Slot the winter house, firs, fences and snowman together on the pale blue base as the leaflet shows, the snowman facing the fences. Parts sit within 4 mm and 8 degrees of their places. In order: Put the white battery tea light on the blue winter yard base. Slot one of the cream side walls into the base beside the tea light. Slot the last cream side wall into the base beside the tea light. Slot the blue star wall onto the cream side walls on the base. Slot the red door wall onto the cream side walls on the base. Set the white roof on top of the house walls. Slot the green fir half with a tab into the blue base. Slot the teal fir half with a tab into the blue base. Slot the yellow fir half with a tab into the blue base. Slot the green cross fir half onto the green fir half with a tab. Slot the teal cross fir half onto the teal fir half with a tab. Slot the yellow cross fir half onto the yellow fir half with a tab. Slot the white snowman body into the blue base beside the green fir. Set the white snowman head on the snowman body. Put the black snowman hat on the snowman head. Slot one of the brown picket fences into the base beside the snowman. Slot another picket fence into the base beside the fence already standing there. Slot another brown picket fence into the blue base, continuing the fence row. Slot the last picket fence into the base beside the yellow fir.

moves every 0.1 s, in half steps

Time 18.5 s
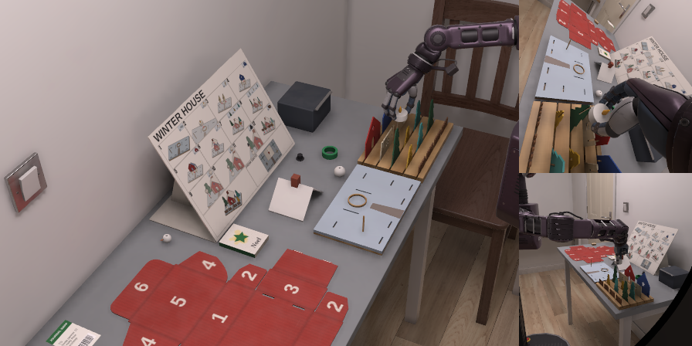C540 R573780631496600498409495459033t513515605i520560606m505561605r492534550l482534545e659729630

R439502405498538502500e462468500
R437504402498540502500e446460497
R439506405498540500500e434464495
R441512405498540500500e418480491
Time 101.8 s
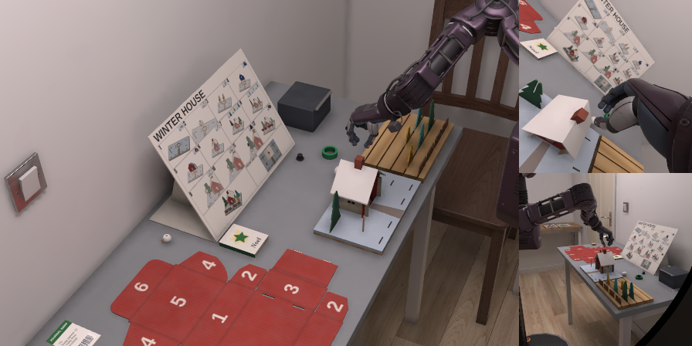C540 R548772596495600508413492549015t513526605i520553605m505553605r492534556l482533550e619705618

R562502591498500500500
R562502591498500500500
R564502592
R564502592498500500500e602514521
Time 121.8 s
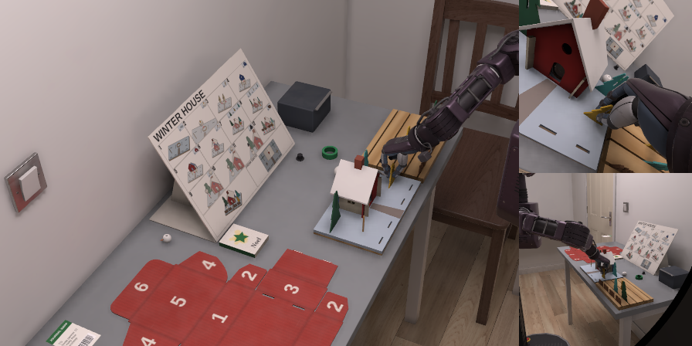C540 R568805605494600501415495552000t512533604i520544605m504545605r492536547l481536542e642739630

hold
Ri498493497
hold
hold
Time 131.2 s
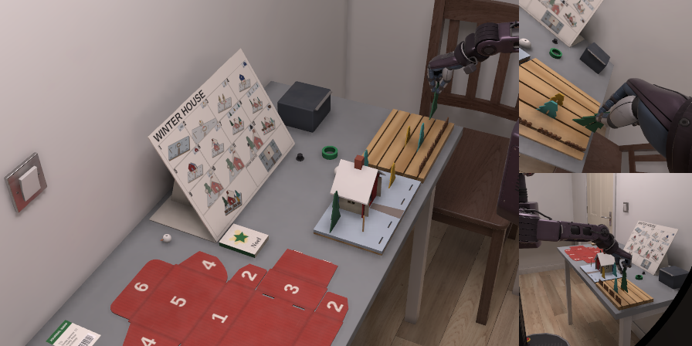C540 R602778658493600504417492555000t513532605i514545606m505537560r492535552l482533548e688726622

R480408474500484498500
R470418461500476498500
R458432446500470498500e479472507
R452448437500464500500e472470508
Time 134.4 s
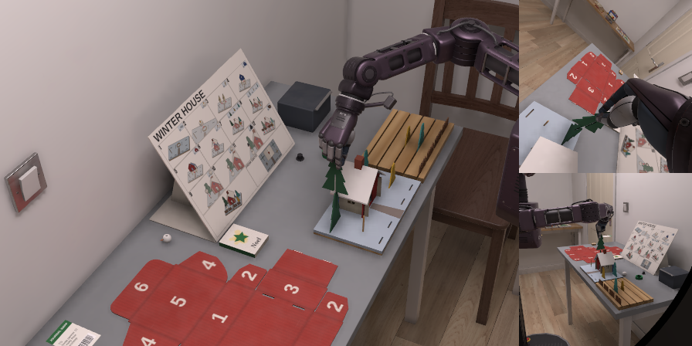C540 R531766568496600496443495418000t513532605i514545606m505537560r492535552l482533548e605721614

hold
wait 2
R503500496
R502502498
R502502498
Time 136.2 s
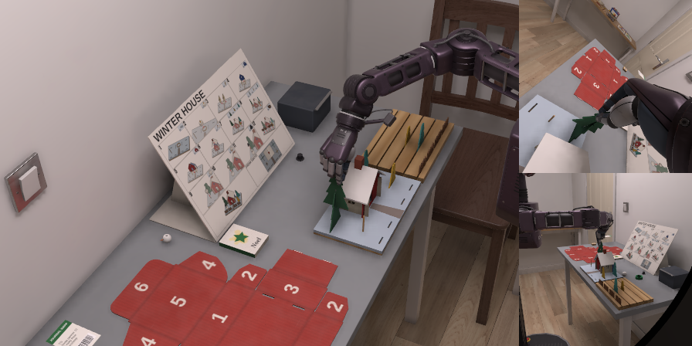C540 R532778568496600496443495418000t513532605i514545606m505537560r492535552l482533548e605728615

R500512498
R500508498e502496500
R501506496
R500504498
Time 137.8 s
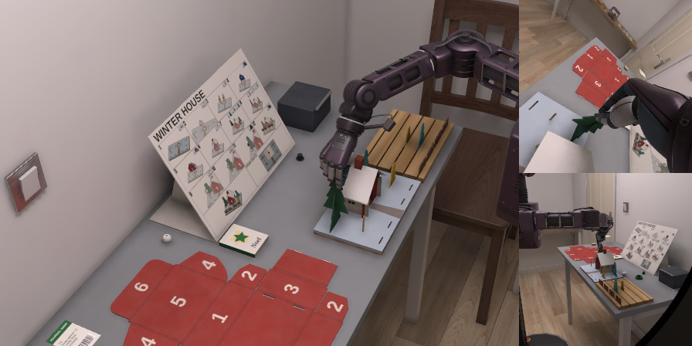C540 R532781568496600496443495418000t513532605i514545606m505537559r492535552l483534547e605729615

hold
R501500496
R501504496
R500510498
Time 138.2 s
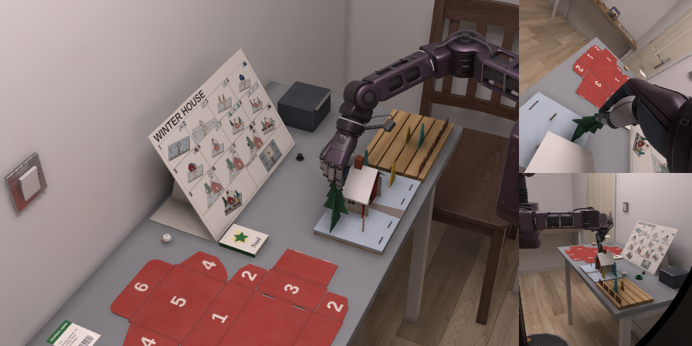C540 R532781568496600496443495418000t513532605i514545606m505537559r492535552l483534547e605729615

R500518498
R500526498
R500532498
R500534498
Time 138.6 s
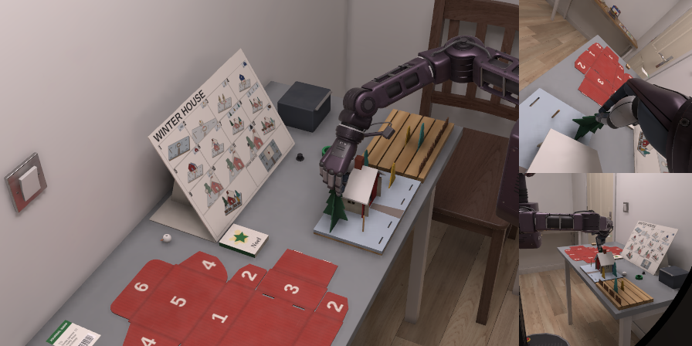C540 R532787568496600496443495418000t513532605i514545606m505537559r492535552l483534547e605733615

R501532496
R501524496
R500518498
R500510498
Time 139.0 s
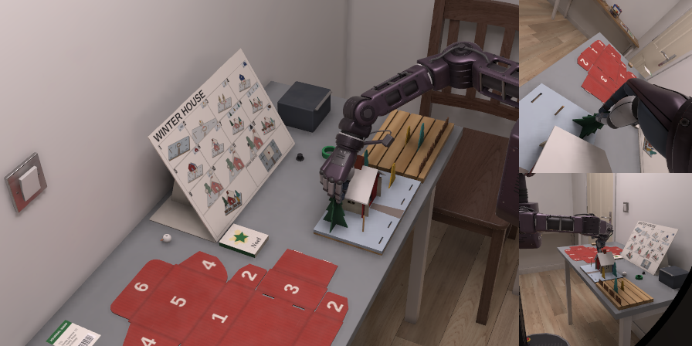C540 R532792568496600496443495418000t513532605i514545606m505537559r492535552l483534547e605736614

R498504498
hold
R500500498
hold
hold
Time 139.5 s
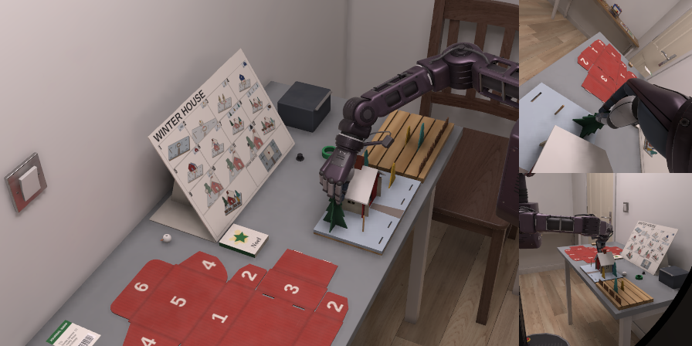C540 R532792568496600496443495418000t513532605i514545606m505537559r492535552l483534547e605737614

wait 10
Rt500503499
Rt500501500i500499500
Rt500499500i500501500
Rt500497500i500502500
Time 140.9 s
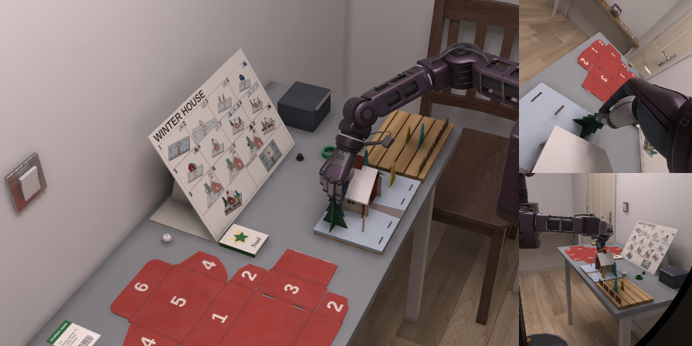C540 R532792568496600496443495418000t513532605i514546606m505537559r492535552l483534547e605737614

Rt500495500i499504500
Rt500493499i499510499m500500501r500500501l500500501
Rt500495500m500500502r500500502
Rt500498500i500505499m500500503l500500501
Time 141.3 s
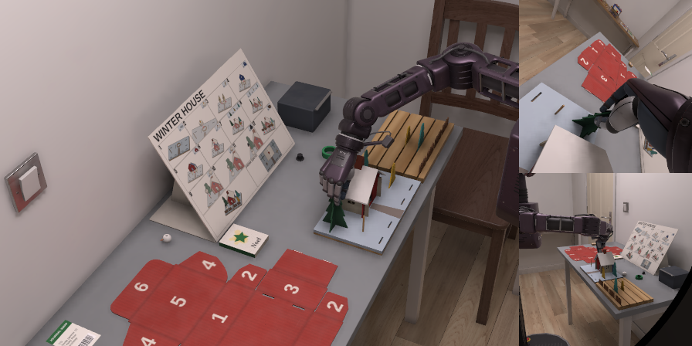C540 R532792568496600496443495418006t513525604i513551605m505537560r492535553l482534548e605737614

Rl500500501
R501496496t500501500r500499501
R501488496
R500476498l500499501
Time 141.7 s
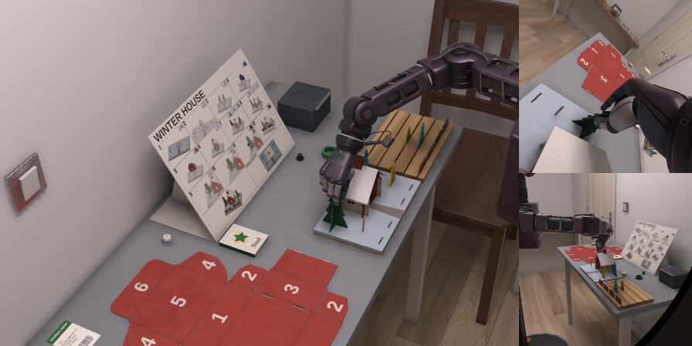C540 R532791568496600496443495418007t513526605i513553606m505537562r492534555l482534549e605736614

R502462500500502500500r500500501e505472505
R507448507500506500500e512460512
R516436515500512500500e525452518
R526436529500520500500e542450527
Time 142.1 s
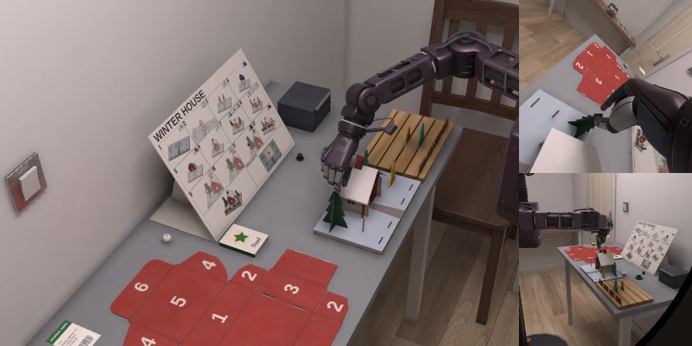C540 R533782570496600496440495420007t513526605i513553606m505537562r492534556l482533550e607729616

R534444540500528500500e556448531
R543460548498534500500e566452533
R546472552498538500500e570454530
R549482557498538500500
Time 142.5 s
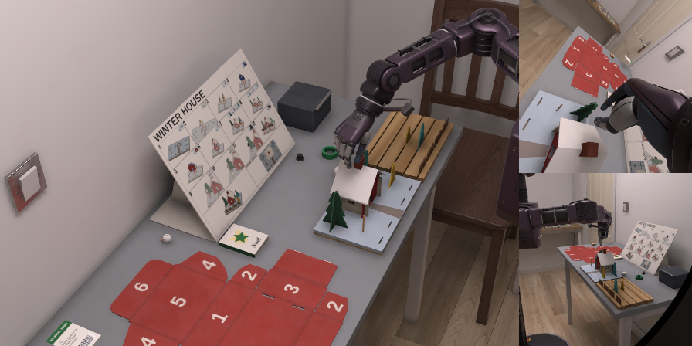C540 R541773580495600497423494436007t513526605i513553606m505537562r492534556l482533550e620719623

R549488559500540500500
R549494559500540500500
R549498559500540500500
R551500559500540500500e567474509
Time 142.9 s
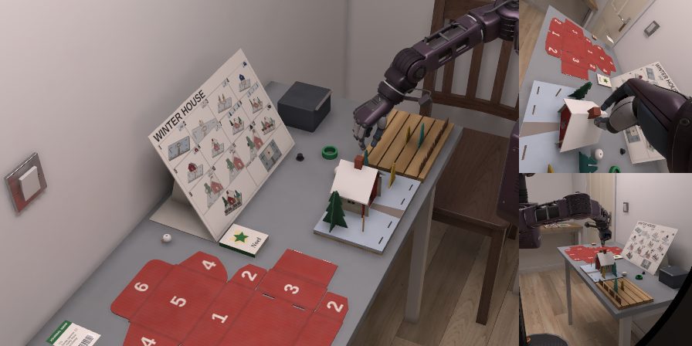C540 R551771592493600498409493460007t513526605i513553606m505537562r492534556l482533550e635713627

R551500559500540500500
R551500559500540500500
R549502559500540498500
R549504559500540498500
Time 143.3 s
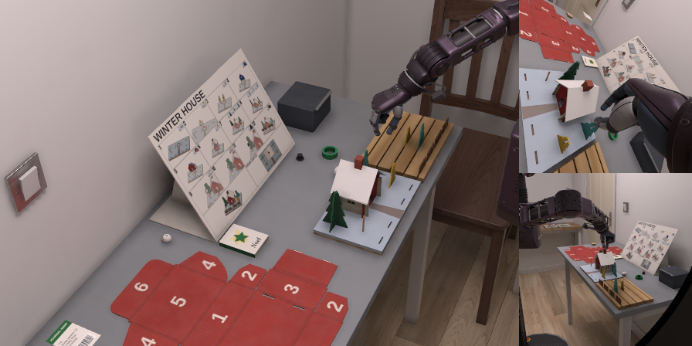C540 R562772605493600499401493487007t513526605i513553606m505537562r492534556l482533550e649711628

R549502559500540500500
R549502559500538500500
R549502559500538500500e559510498
R549506559500540500500e556508495
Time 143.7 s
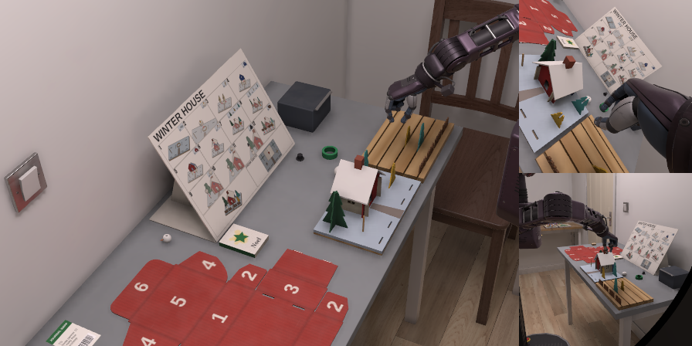C540 R572772617493600501401492514007t513526605i513553606m505537562r492534556l482533550e661714628

R549508559500540500500
R549512557500540500500
R549516559500540500500
R549528559500536500500
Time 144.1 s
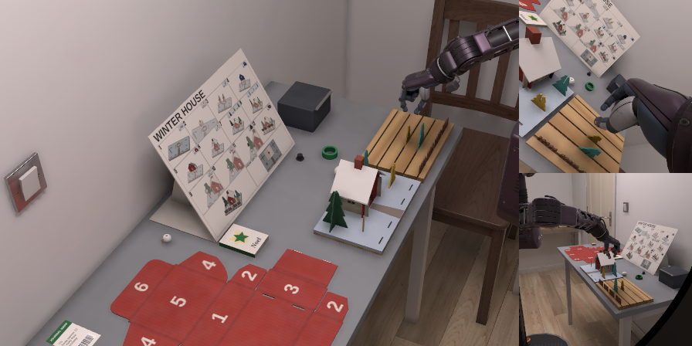C540 R582775630492600502409492542007t513526605i513553606m505537562r492534556l482533550e672717627

R547542558500530500500
R539554547500522500500
R524562528502512500500
R510556512502506498500e495516503
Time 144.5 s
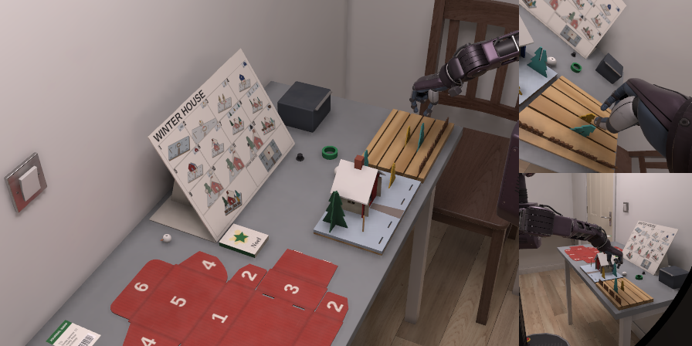C540 R590785640493600503417492556007t513526605i513553606m505537562r492534556l482533550e677724626

R502542500e491510505
R498522498
hold
hold
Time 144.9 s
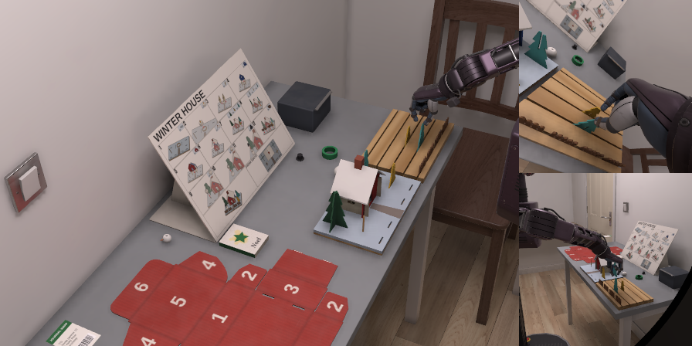C540 R590791640493600504418492557007t513526605i513553606m505537562r492534556l482533550e676725627

hold
hold
R500504498500498500500
R503510496
R505522497
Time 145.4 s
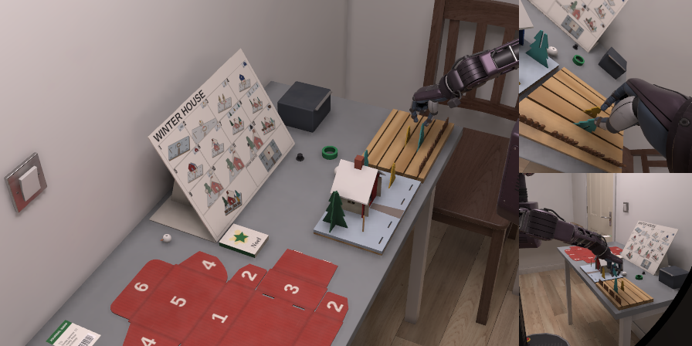C540 R591792640493600504417492556007t513526605i513553606m505537562r492534556l482533550e676726627

R502530498
R500532498
R498526498
R498518498
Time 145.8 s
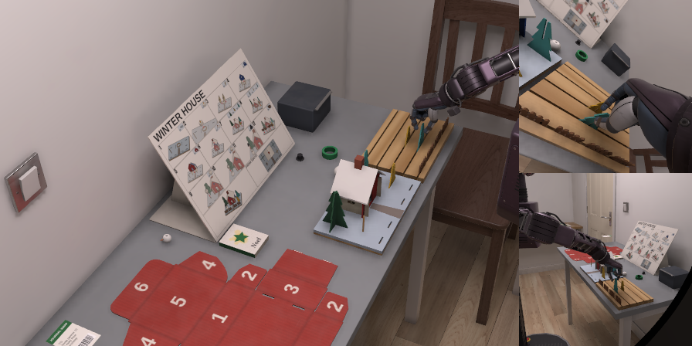C540 R591798640493600504417492556007t513526605i513553606m505537562r492534556l482533550e675729627

R500512498
hold
hold
hold
R498500498t500505500i500494500
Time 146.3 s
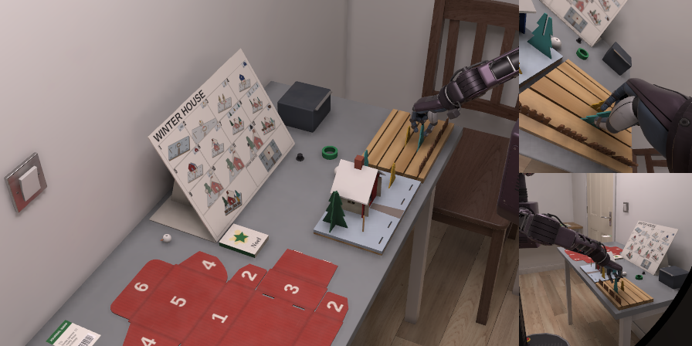C540 R591800640493600504417492556006t513526605i513553606m505537562r492534556l482533550e675729628

hold
Rt500505500i501494500
Rt500505500i501494500
Rt500505500i501495499
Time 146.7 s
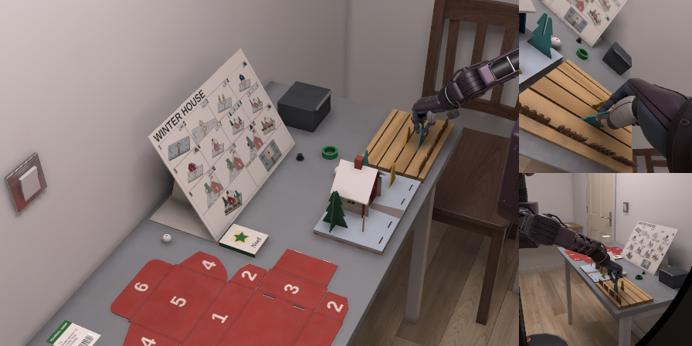C540 R591800640493600504417492556000t513532605i514546606m505537562r492534556l482533550e675730628

Rt500505500
Rt500503499i500496499r500500499
Rm500500499r500500498l500500499
Rm500500498l500501498
